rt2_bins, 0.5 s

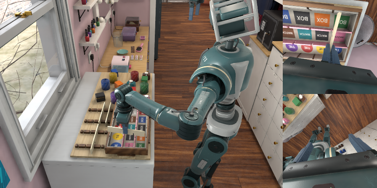R 290 -249 427, 1 0 -100, -1 -100 0, 110. L 337 487 89, 0 0 -100, -29 96 0, 3. Base. Camera -104 1172 843, 38 -73 -56, -89 -47 0

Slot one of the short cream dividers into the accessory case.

0 128 128 128 128 128 128 0 123 127 121 129 127 154 255 128 128 128
